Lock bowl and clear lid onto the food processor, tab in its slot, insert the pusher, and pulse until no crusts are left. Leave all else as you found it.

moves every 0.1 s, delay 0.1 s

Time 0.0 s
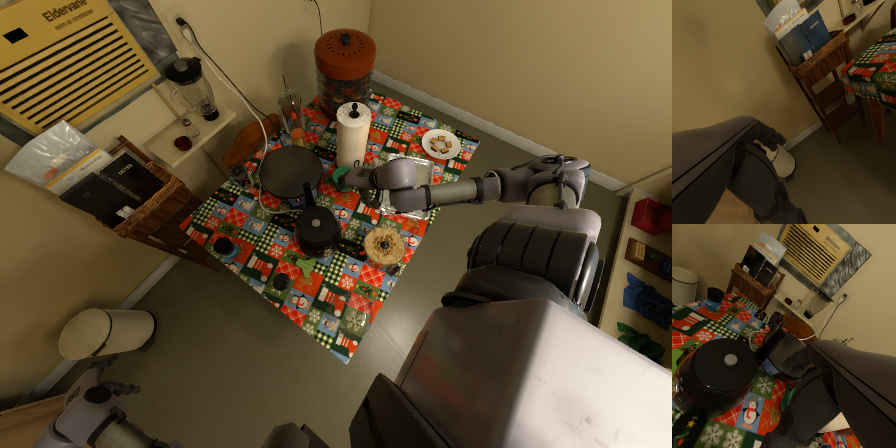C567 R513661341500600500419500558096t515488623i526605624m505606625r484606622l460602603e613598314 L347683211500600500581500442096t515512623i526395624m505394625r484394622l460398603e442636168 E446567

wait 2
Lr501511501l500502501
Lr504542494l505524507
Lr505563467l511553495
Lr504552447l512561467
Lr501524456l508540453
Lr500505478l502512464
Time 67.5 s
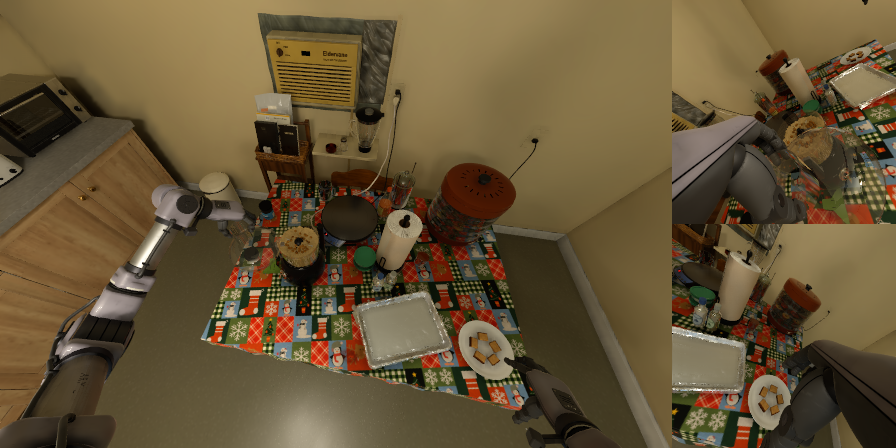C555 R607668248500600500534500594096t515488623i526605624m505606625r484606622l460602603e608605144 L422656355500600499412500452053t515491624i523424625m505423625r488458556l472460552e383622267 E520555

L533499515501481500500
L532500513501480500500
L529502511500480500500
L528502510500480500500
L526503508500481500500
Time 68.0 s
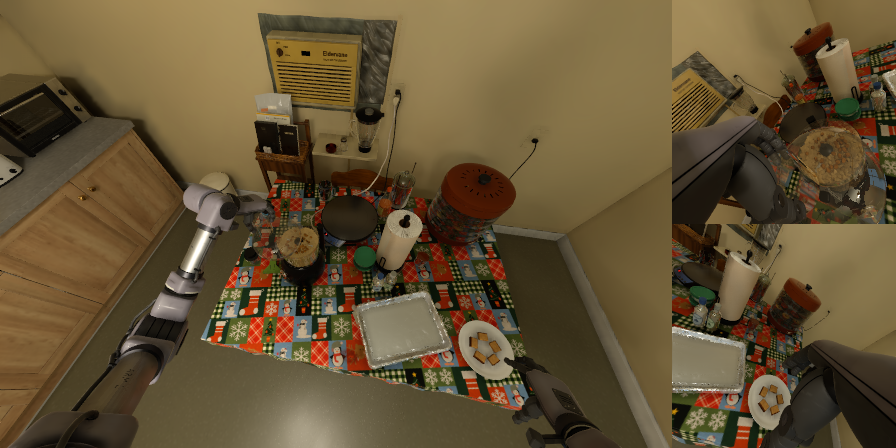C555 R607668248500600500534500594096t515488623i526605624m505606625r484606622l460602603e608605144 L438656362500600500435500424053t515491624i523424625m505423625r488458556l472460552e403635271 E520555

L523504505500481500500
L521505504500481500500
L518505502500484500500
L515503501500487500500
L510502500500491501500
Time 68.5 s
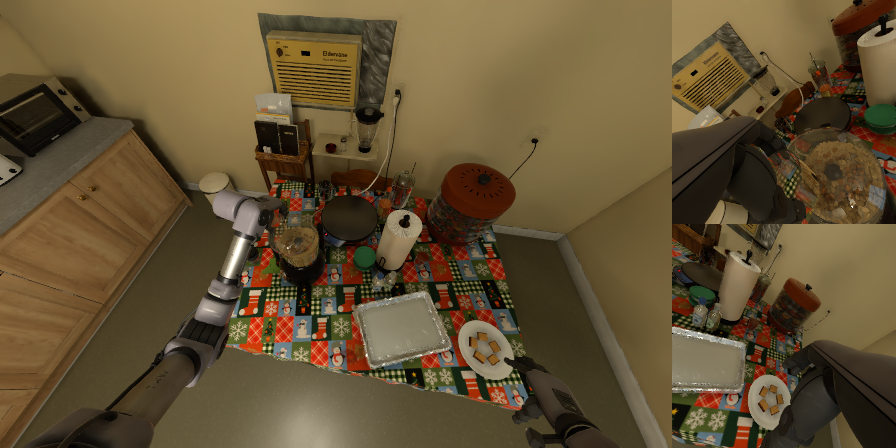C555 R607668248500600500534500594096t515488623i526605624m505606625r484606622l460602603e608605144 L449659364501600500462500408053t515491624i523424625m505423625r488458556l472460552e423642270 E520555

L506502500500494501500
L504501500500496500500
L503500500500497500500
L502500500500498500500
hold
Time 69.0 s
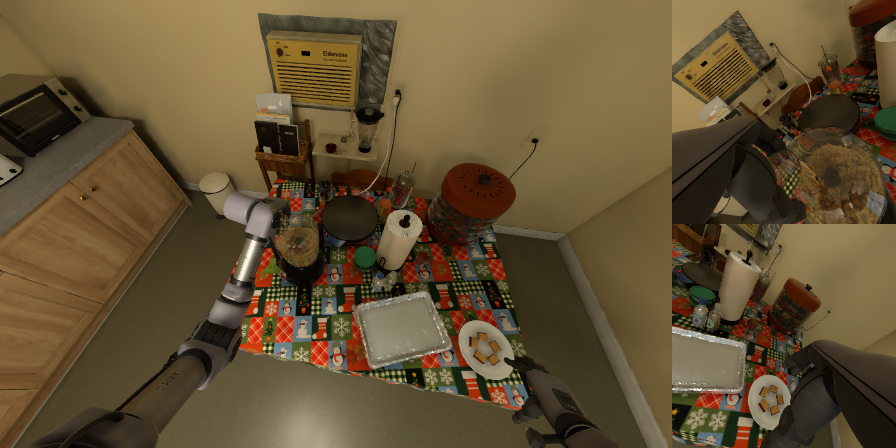C555 R607668248500600500534500594096t515488623i526605624m505606625r484606622l460602603e608605144 L452659364500600500471500404053t515491624i523424625m505423625r488458556l472460552e431644269 E520555

Lt505462492m500519495l500499499
hold
hold
hold
hold
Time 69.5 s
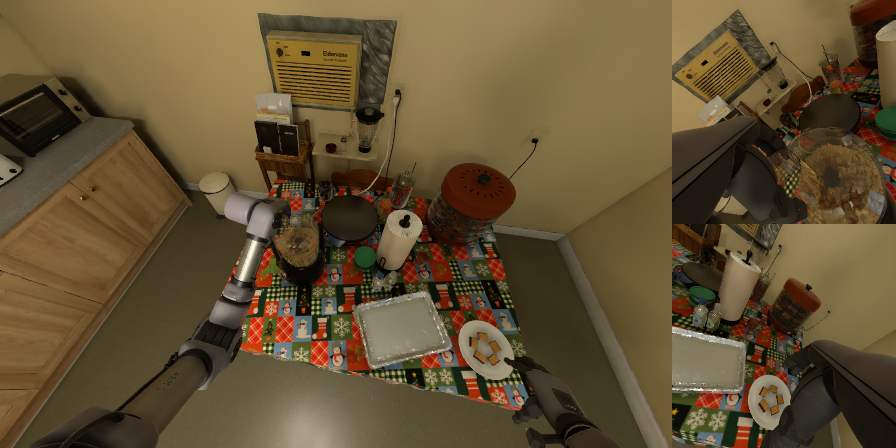C555 R607668248500600500534500594096t515488623i526605624m505606625r484606622l460602603e608605144 L452660364500600499471500404053t516491625i523424625m505424625r488458556l472460551e431644269 E520555

hold
hold
hold
hold
hold
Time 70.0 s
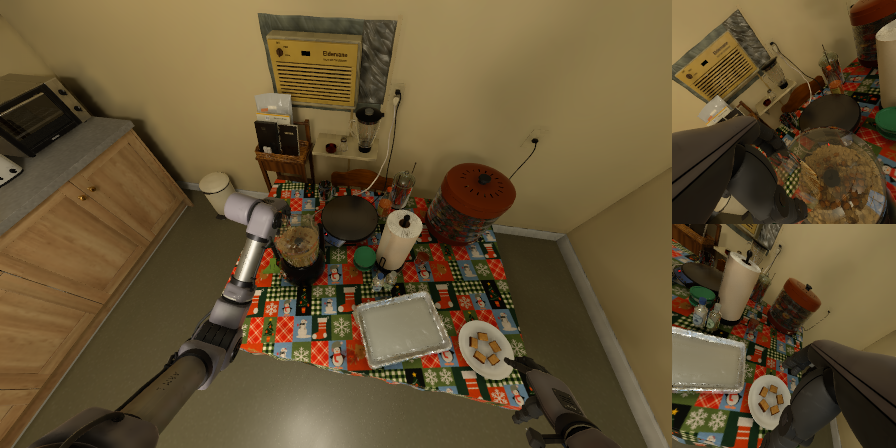C555 R607668248500600500534500594096t515488623i526605624m505606625r484606622l460602603e608605144 L452660364500600499471500404053t516491625i523424625m505424625r488458556l472460551e431644269 E520555

Lt502462491
hold
L500503500500500499500
L500509499500501497500
L500513499500501497500
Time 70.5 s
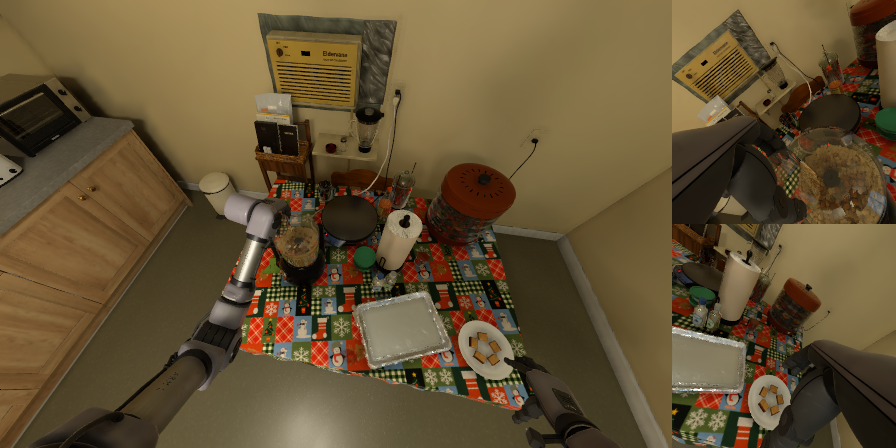C555 R607668248500600500534500594096t515488623i526605624m505606625r484606622l460602603e608605144 L452660364501600499471500404053t515491624i523424625m505423626r488458556l472460551e431644269 E520555

L500514499500501498500
L500513500
L500512500
L500509501
L501507500
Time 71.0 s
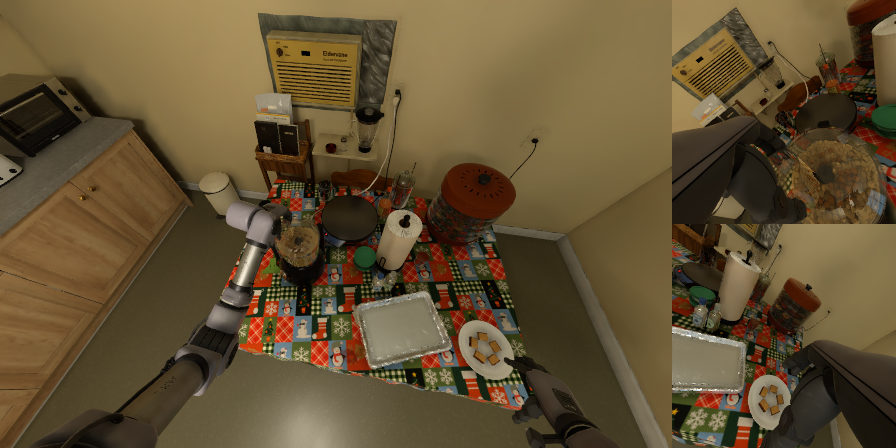C555 R607668248500600500534500594096t515488623i526605624m505606625r484606622l460602603e608605144 L452667364503600499470500405053t515491624i523424625m505423626r488458556l472460551e429646266 E520555

L500505500
L500504500t502466494i499517497m500517495
Lt501484499i499508499m500508498
Lt500499500i500499500m500500501
Lt501500500m500499500
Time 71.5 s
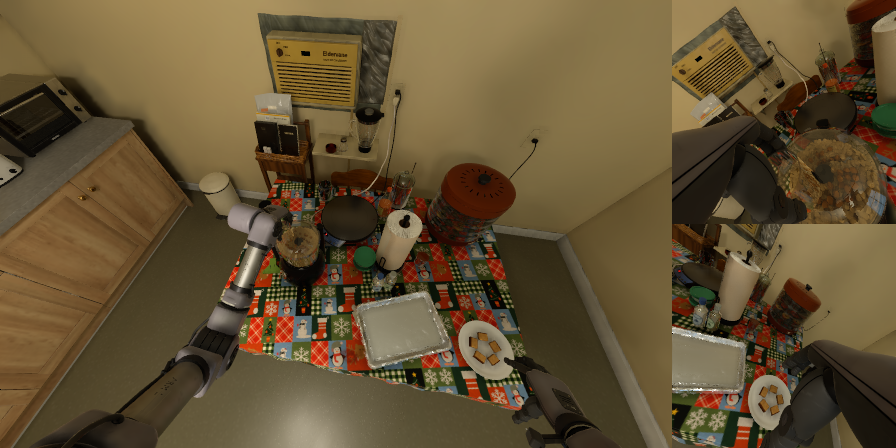C555 R607668248500600500534500594096t515488623i526605624m505606625r484606622l460602603e608605144 L452669364503600500470501405054t515492624i523424625m505423626r488458556l472460551e429646265 E520555

Lt500499500i500499500m500499500
Lt500499500i500499500m500499500
Lt500501500i500498500m500498500
Lt500504500i501493500m500493500r500501502l500501501
Lt500505500i501490500m500490499r500501505l500501504
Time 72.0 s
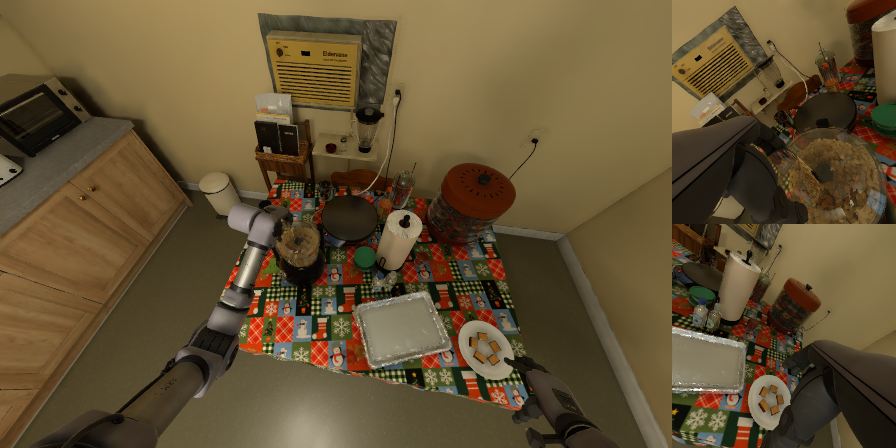C555 R607668248500600500534500594096t515488623i526605624m505606625r484606622l460602603e608605144 L452669364503600499470500405059t516494624i523421625m505421626r488458556l472460551e429646265 E520555

Lt500506500i501489500m500489499r500502506
Lt500506500i501490500m500489500r500502506l500501505
Li501492500m500492500r500501505l500501504
Ll500501504
Lr500500502l500501503
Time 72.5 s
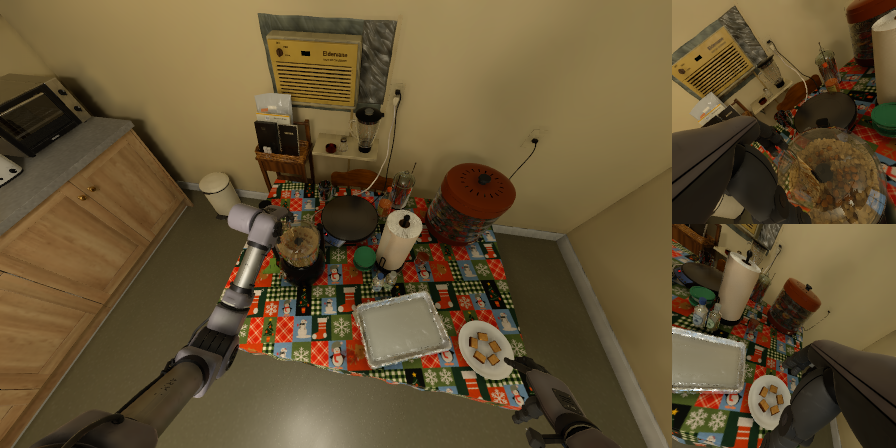C555 R607668248500600500534500594096t515488623i526605624m505606625r484606622l460602603e608605144 L452670364503600499470500405082t515503624i525405626m505405625r489460564l473461557e429646265 E520555

hold
L500495500r500500501
L500487500t500499500
L500477501
L500471500
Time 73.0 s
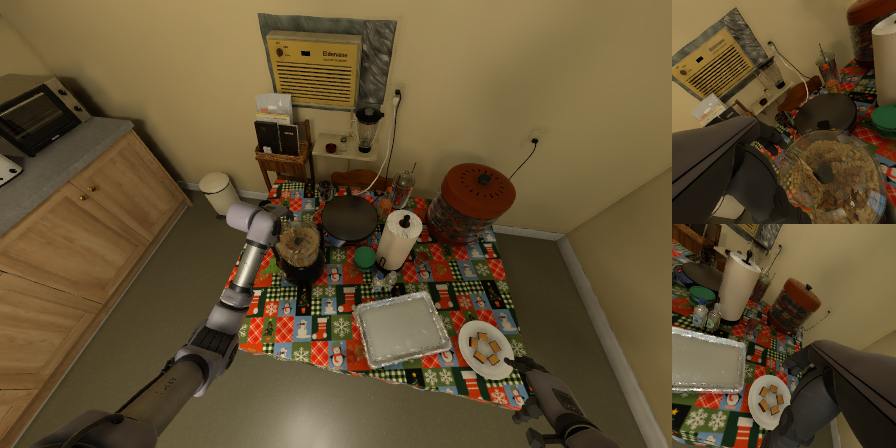C555 R607668248500600500534500594096t515488623i526605624m505606625r484606622l460602603e608605144 L452666364503600499470501405083t515503624i525404625m505404625r489460566l473462559e429646266 E520555

L500469500
L500472500
L500481500
L500491500
hold
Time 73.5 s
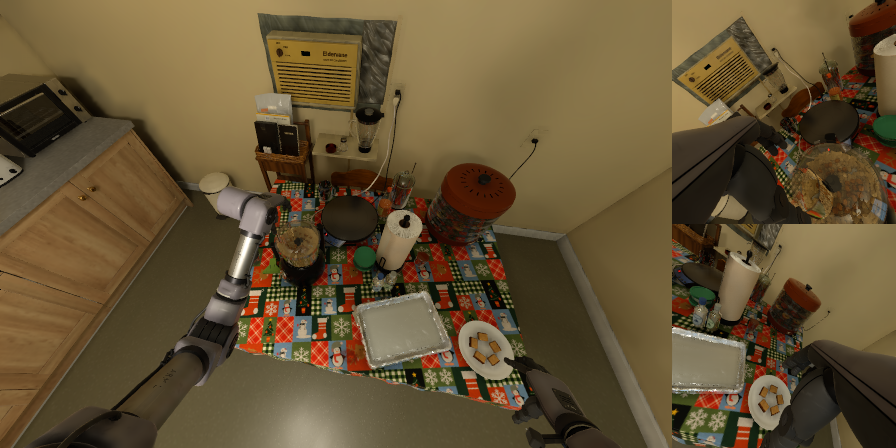C555 R607668248500600500534500594096t515488623i526605624m505606625r484606622l460602603e608605144 L452653364503600500470501405083t515502624i525404625m505404625r489460566l473462559e429643271 E520555

hold
hold
Lt500501500i500499500m500502500
Lt499503500i500497500m500520495
Lt500507500i501494500m500540480
Lt500508499i501493499m500547458
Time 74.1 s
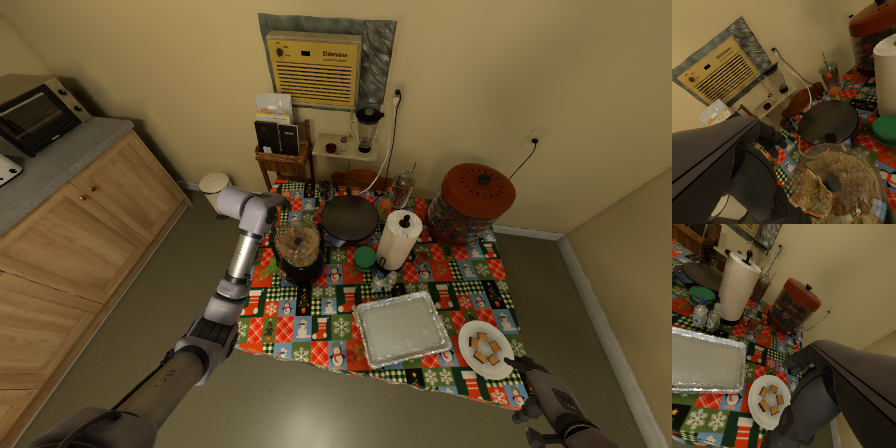C555 R607668248500600500534500594096t515488623i526605624m505606625r484606622l460602603e608605144 L452653364503600499470500405080t515504624i525402625m505416623r489460566l473462559e429643271 E520555

Lt500507499i500494499m500532456
hold
Li500499500
Lm500500496
hold
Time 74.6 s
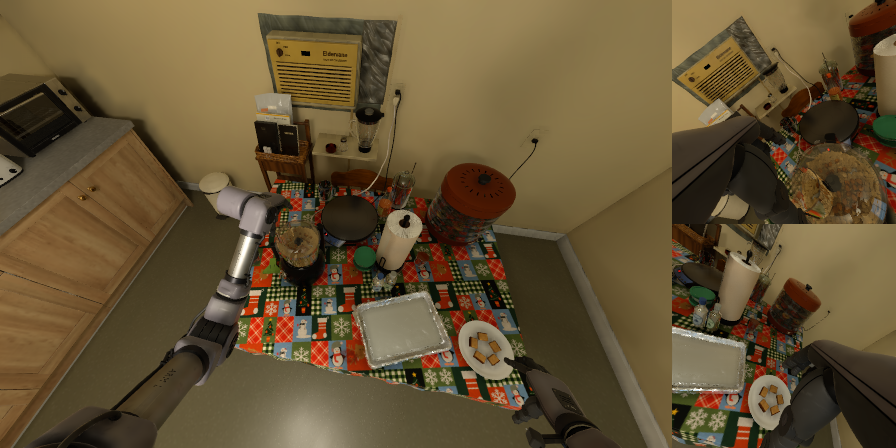C555 R607668248500600500534500594096t515488623i526605624m505606625r484606622l460602603e608605144 L452653364503600499470500405072t515512623i526395625m505457575r489460566l473462559e429643271 E520555

Lm500500499 B499504496
B496511487
B492522475
B488532462
B485541451
B483550441
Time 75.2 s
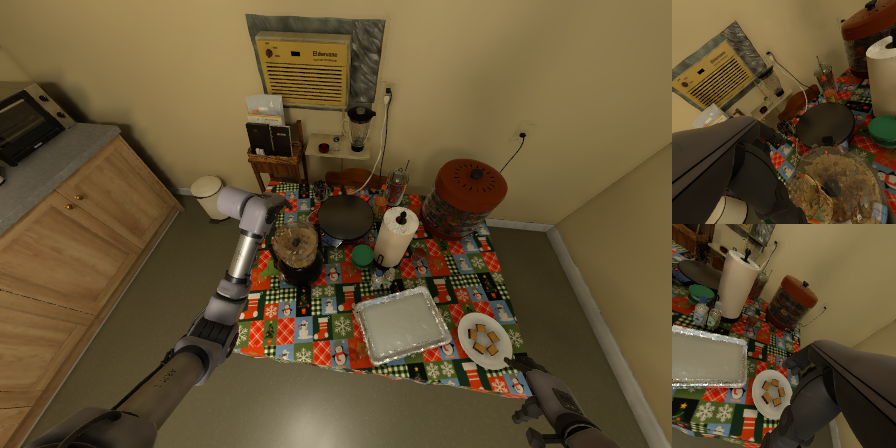C555 R609670248500600500535500594096t515488623i526605624m505606625r484606622l460602603e609608144 L456656365503600499469500405072t515513623i526395625m505456574r489460566l473462559e431645273 E520555

B481557434
B480562428
B479566422
B478568421
B478568420
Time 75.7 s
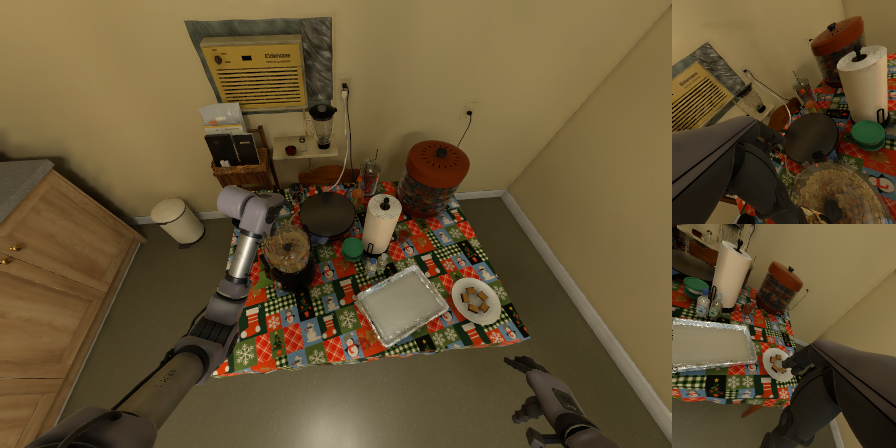C555 R605668241500600500537500593096t515488623i526605624m505606625r484606622l460602603e603605137 L454653362503600499467500406072t515513623i526395625m505456574r489460566l473462559e428643270 E520555

B479566422
B480561428
B481557432
B483551440
B486542450
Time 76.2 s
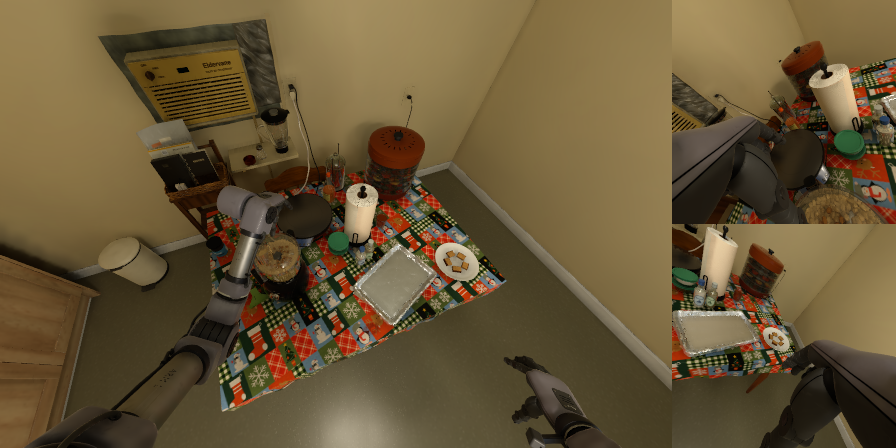C554 R611667244500600500536500593096t515488623i526605624m505606625r484606622l460602603e610605140 L459653363503600499468500405072t515512623i526395625m505456574r489460566l473462559e434642272 E520555

B489533462
B492523473
B495513485
hold
hold
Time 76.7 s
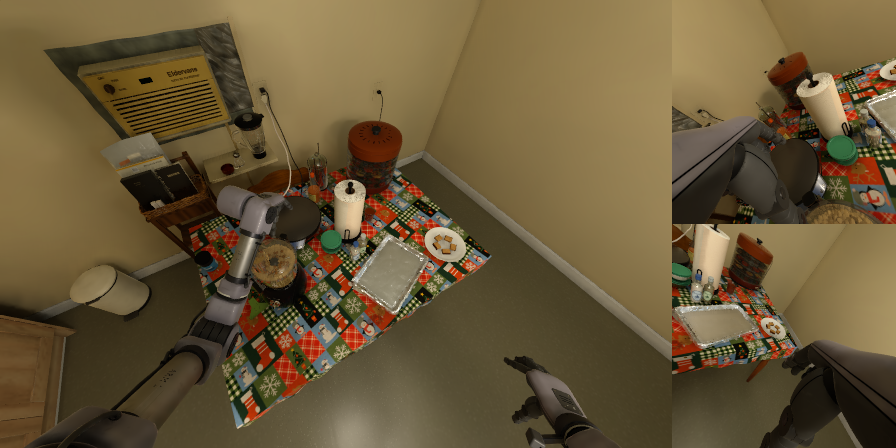C555 R604669243500600500535500594096t515488623i526605624m505606625r484606622l460602603e605607139 L450655360503600499469500405072t515512623i526395625m505456574r489460566l473462559e427644268 E520555

hold
hold
hold
L500502501500503500500t500494502i500503501
L499503502499506501500t500491502i499507501
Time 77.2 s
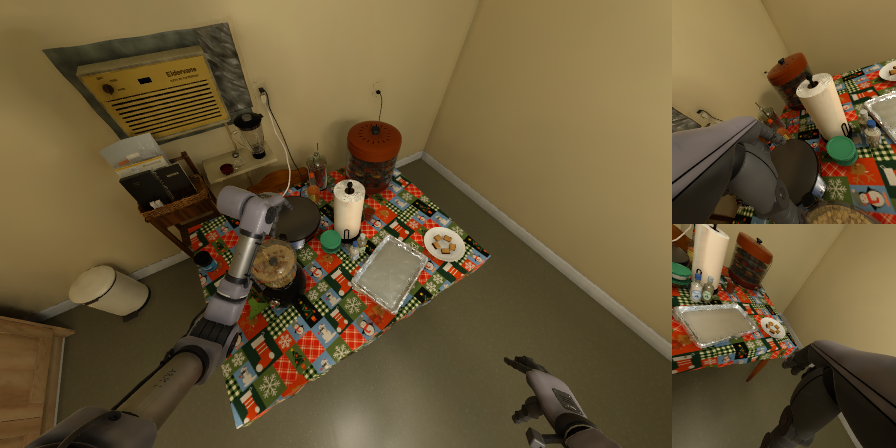C555 R605669244500600500534500594096t515488623i526605624m505606625r484606622l460602603e606607140 L450655360503600499470500405072t515512623i526395625m505456574r489460566l473462559e427644267 E520555

L498505502499510502500t500488501i499510501
L498505503499512502500t500489500i499510500
L497507503499515502500t500491496i499510497
L496508504498517502500t500495499i500503500
L495509503498518502500t501484500i499517500m500500498r500500498l500500498
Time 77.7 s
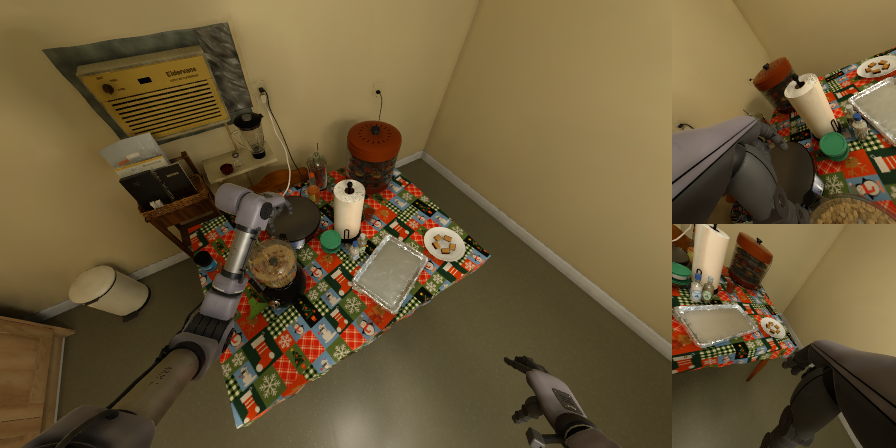C555 R605669244500600500534500594096t515488623i526605624m505606625r484606622l460602603e606607140 L449658361500600497453498412049t515497624i525409625m505456574r489460566l473462559e424642270 E520555

L495509503499518501500t500498499i500503499m500500499r500500501l500501500
L495509503499518501500t500488498i499514498m500500498r500500499l500500499
L495510503499518500500t501480496i499519496m500500497r500500497l500500498
L495509503500519500500t500503500i501497500m500500501r500499500l500500501
L494510502500519499500t500497500i500502499m500500499r500500499l500500499
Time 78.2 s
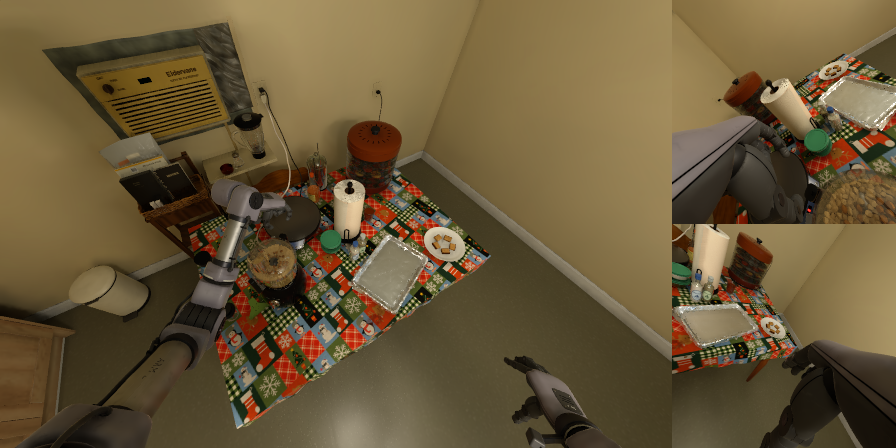C555 R605669244500600500534500594096t515488623i526605624m505606625r484606622l460602603e606607140 L447662363496600495427494432025t515482622i523426624m505456572r489460565l473462558e419638274 E520555

L494510502500518499500t501492498i500507497m500500498r500499498l500499498
L494509501500518499500t501482496i499518495r500500497l500500497
L493509500500519499500i499513497m500500497r500500497l500500498
L493508500501518499500t500495499i500503500m500500497r500500497l500500498
L493508500501517498500t498528504i502474503m500500505r500501504l500500504
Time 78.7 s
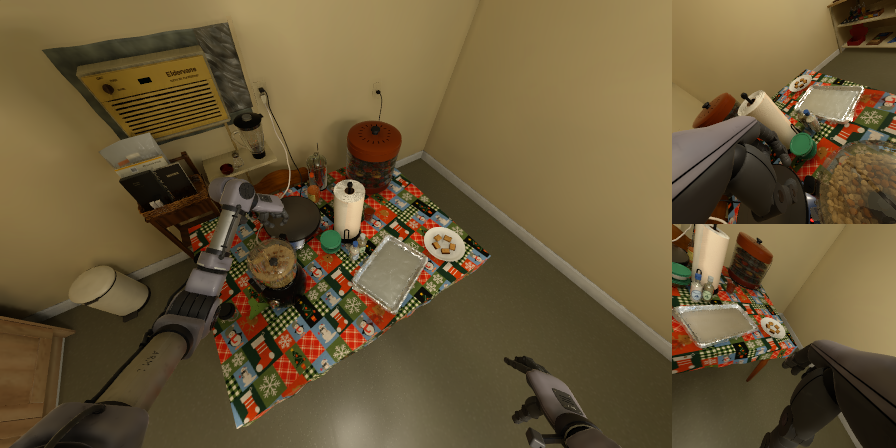C555 R605669244500600500534500594096t515488623i526605624m505606625r484606622l460602603e606607140 L444667363497600497409496459004t517467619i522440620m505456569r489459562l473462555e417633279 E520555

L495507499501516498500t499522501i502482498
L495507499501514498500t499510490i501490490
L496508499502511498500t500499486i500499490
L497513499501506499500t500502493i500497496
L499515500t500509504i501492505
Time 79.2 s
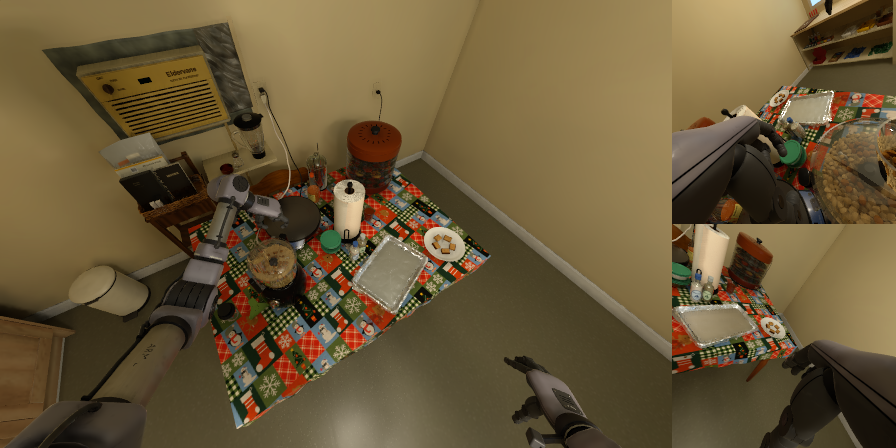C555 R605669244500600500534500594096t515488623i526605624m505606625r484606622l460602603e606607140 L441671363500600500401500485027t515482613i523424613m505456574r489460566l473462559e417629283 E520555

L501510500500501500500t500510510i501491510
hold
L500500500500500500500
hold
Lt500501501
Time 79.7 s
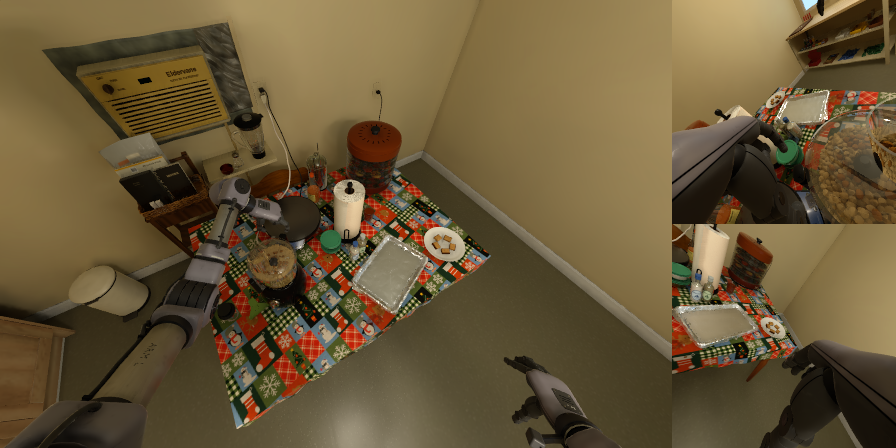C555 R605669244500600500534500594096t515488623i526605624m505606625r484606622l460602603e606607140 L441675363500600500401500488043t515493620i524413622m505456574r489460566l473462559e417629283 E520555

hold
hold
hold
hold
hold
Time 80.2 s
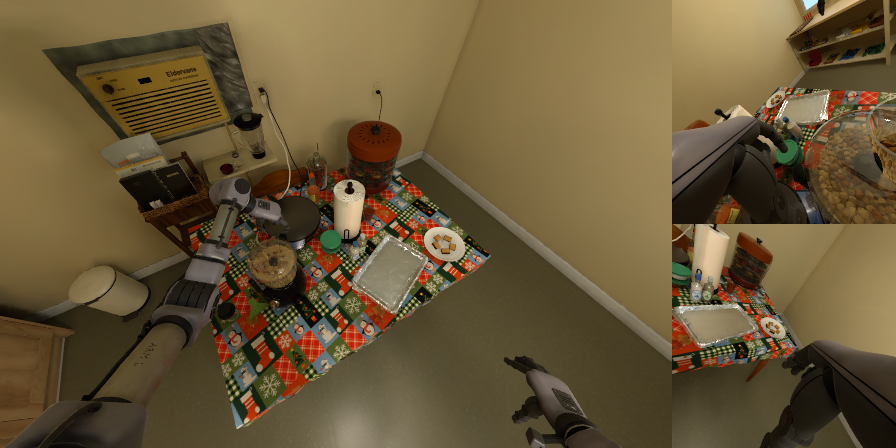C555 R605669244500600500534500594096t515488623i526605624m505606625r484606622l460602603e606607140 L441675363500600500401500487044t515494621i524413622m505456574r489460566l473462559e417629283 E520555

hold
hold
hold
hold
hold
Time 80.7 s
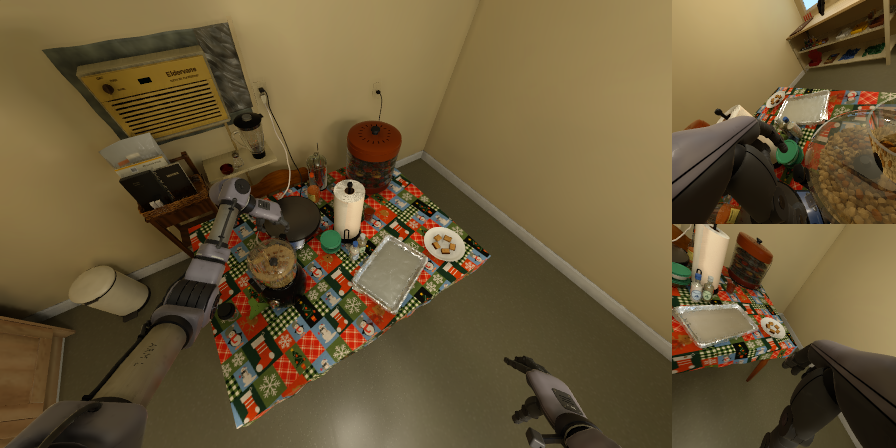C555 R605669244500600500534500594096t515488623i526605624m505606625r484606622l460602603e606607140 L441675363500600500401500487044t515494621i524413622m505456574r489460566l473462559e417629283 E520555

hold
L500507501500501500500
L500514501500502500500
L501519501500503500500
L501519501500503500500
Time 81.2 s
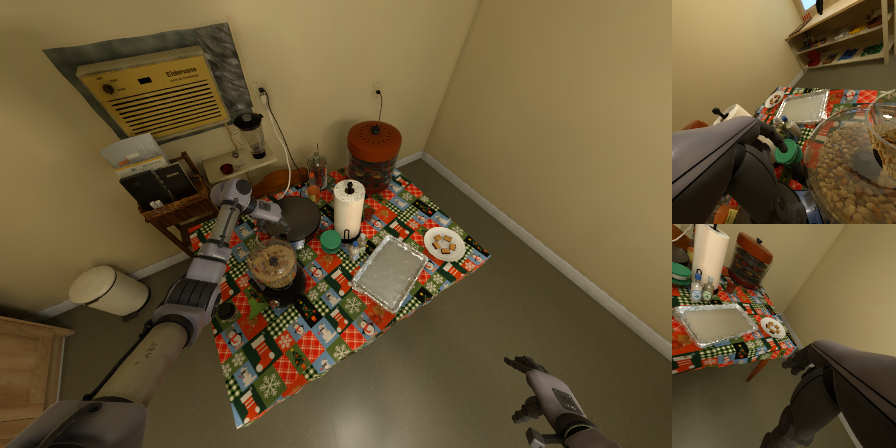C555 R605669244500600500534500594096t515488623i526605624m505606625r484606622l460602603e606607140 L441678363500600500401500489044t515494621i524413622m505456574r489460566l473462559e419629284 E520555

L500519501500502500500
L500518500
L500516500
L500512500t500498498i500502498
L500507501t500495493i500505493
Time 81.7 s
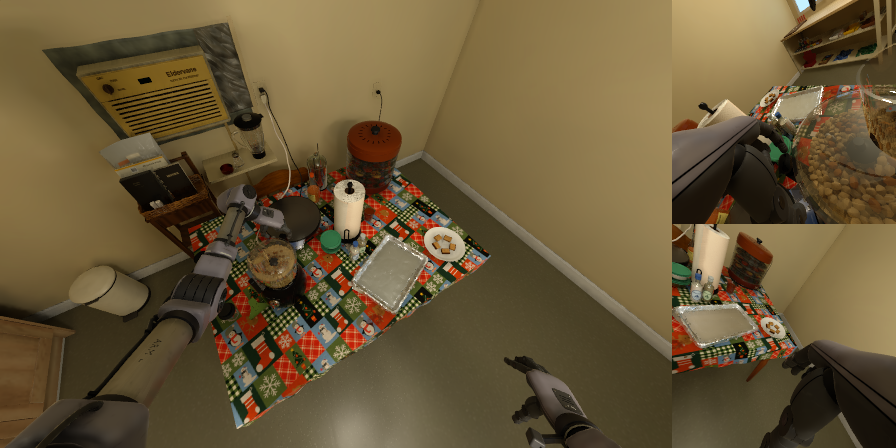C555 R605669244500600500534500594096t515488623i526605624m505606625r484606622l460602603e606607140 L441688363500600500400500492044t515494621i524413622m505456574r489460566l473462559e422627286 E520555

L500504500500499500500
L500503500500498500500t500496493i500504493
L499503500500498500500t500497496i500500501
L500502501500498500500t501489500i499512499m500500499r500499499l500500499
L500502501500498500500t502473497i498528493m500500497r500500498l500500497
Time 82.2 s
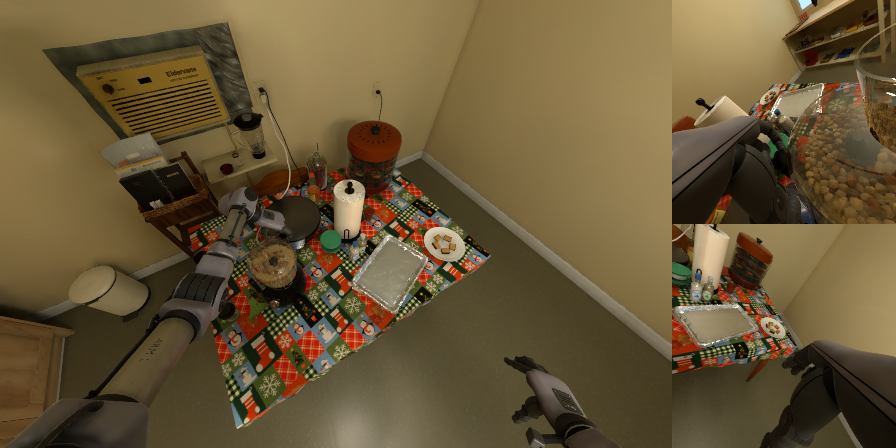C555 R605669244500600500534500594096t515488623i526605624m505606625r484606622l460602603e606607140 L441690364500600500401500490037t515489613i524417615m505456574r489460566l473462559e422627286 E520555

L502504500t504458488i496542479r500500497
L502505500500500500500t505455483i496543476m500500497r500500497
L500505501500501500500t506463483i497539475m500500497r500500497l500500498
L499504500t505472486i497534477m500500497r500500497l500500498
L500503500500501501500t504476485i497534474m500500497r500500497l500500498
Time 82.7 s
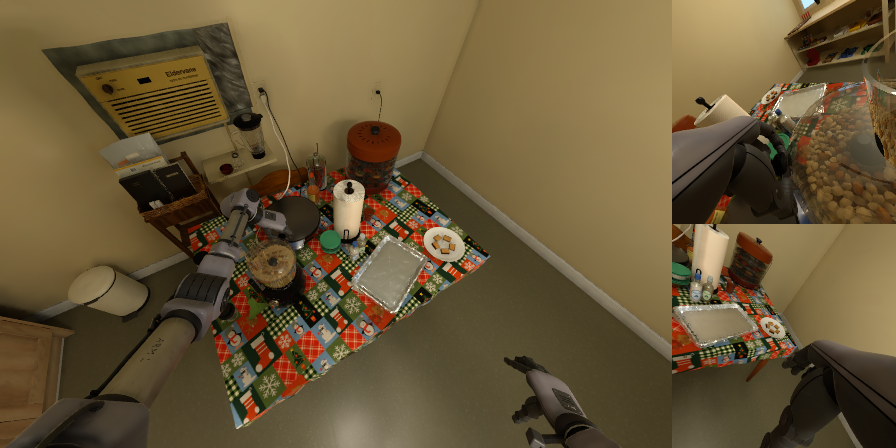C555 R609667246500600500534500594096t515488623i526605624m505606625r484606622l460602603e609605142 L446690367501600500401501489010t515468611i523428613m505456570r489460562l473462556e427625289 E520555

L500502500t505474480i497535470m500500497r500499497l500500498
L501501500t505474480i497535471m500500497r500499497l500499498
L502500500t505473481m500500497l500499498
L503499500i497535474m500500497r500499498l500499498
L504499500t505472482i497535474
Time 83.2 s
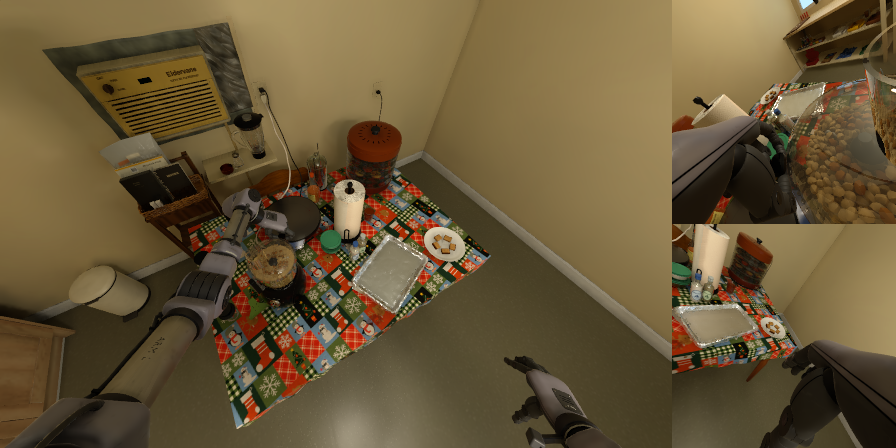C555 R605669244500600500534500594096t515488623i526605624m505606625r484606622l460602603e606607140 L443693364501600500401501489009t515467608i523430610m505456566r488459557l473462553e425626287 E520555

L505499501500499500500
L506499501500498500500i497535474m500499499r500499499l500499499
L506499501500497500500
L506499500500497500500
hold
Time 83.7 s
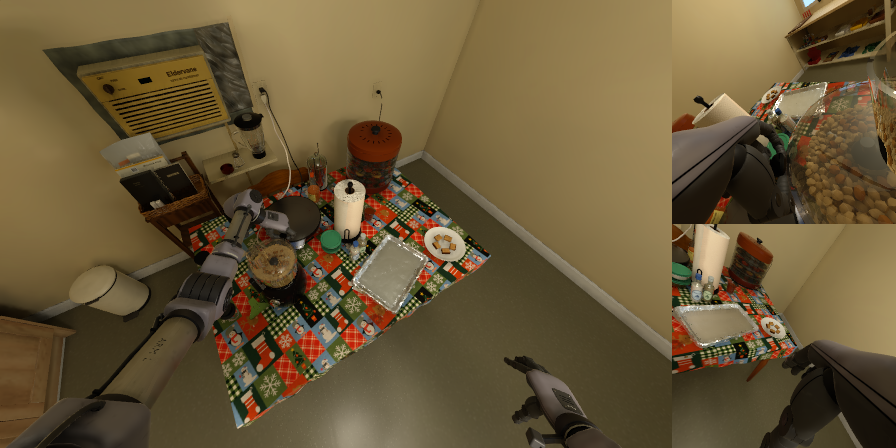C555 R605669244500600500534500594096t515488623i526605624m505606625r484606622l460602603e606607140 L444693364501600500401501487009t514467608i523430610m505455563r488458556l472460551e425627287 E520555

hold
L503499501500499500500
hold
hold
hold
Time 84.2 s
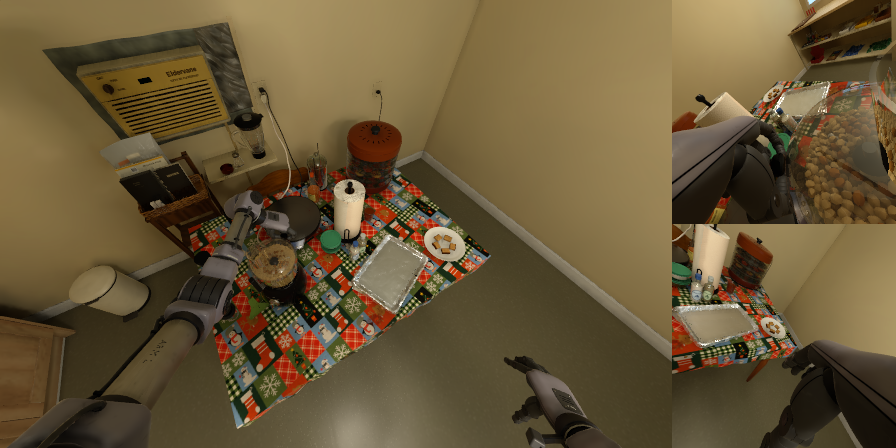C555 R605669244500600500534500594096t515488623i526605624m505606625r484606622l460602603e606607140 L445693364501600499401501485009t513467608i523430610m505455563r488457555l472460551e425628286 E520555

hold
hold
hold
hold
Lt506480489i498528484
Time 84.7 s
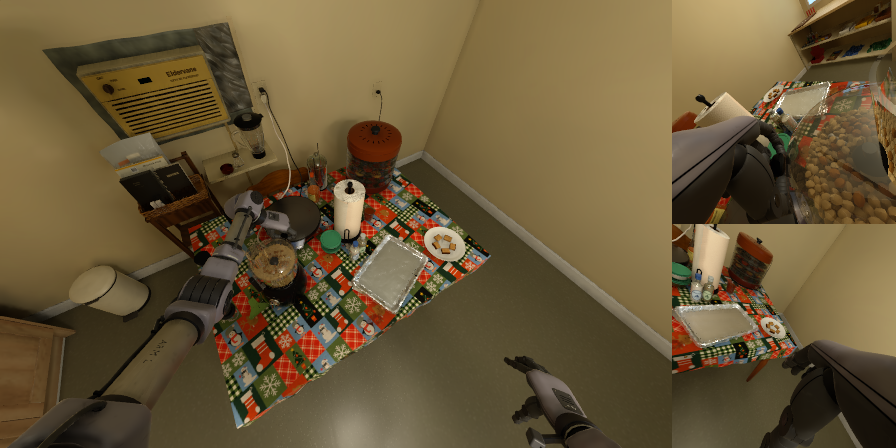C555 R605669244500600500534500594096t515488623i526605624m505606625r484606622l460602603e606607140 L445693364501600500401501485009t512467608i523430610m505455563r488457555l472460551e425628286 E520555

Lt502494498i499509497
Lt500501500i500499500
hold
Li500498500
Lt500500499i500498500
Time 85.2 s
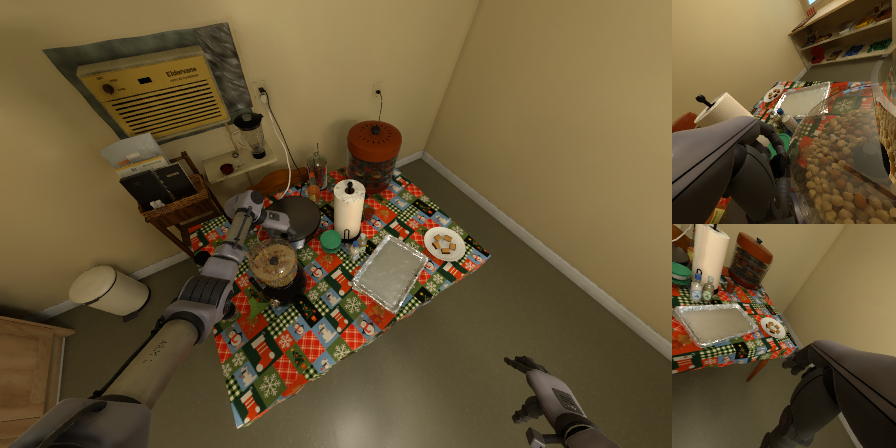C555 R605669244500600500534500594096t515488623i526605624m505606625r484606622l460602603e606607140 L445692364501600500401501485011t512469608i523430610m505455563r488457555l472460551e425628286 E520555

Lt500503500i500496500
Lt501511501i501493500m500501504r500501503l500501503
Lt502515502i500495500m500500506r500501505l501502505
Lt502511502i500498500m500500506r500500506l501502506
Lt502504499i500501499m500500506r500501506l500501505
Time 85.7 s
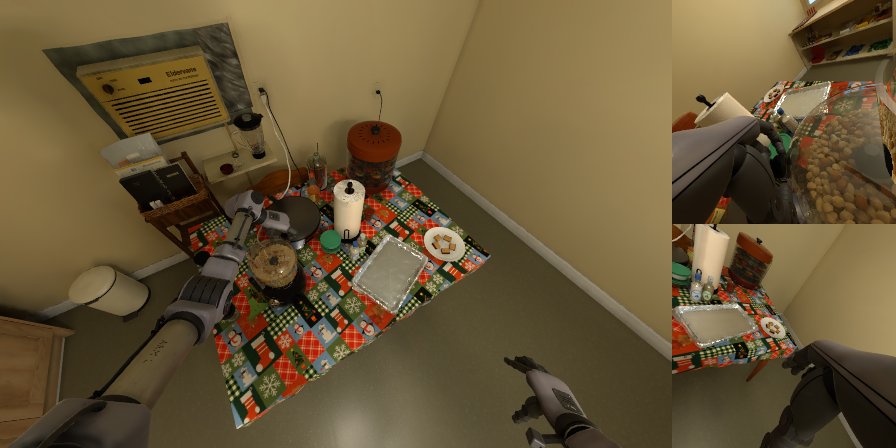C555 R605669244500600500534500594096t515488623i526605624m505606625r484606622l460602603e606607140 L445692364501600500401501485023t513478609i524423610m505456566r488458558l473461553e425628285 E520555

Li500502500m500501505r500501505
L500499500i500501500m500501504r500502504l500500502
L500493500t502500499
L500486500m500500501l500500501
L499479500t502501500
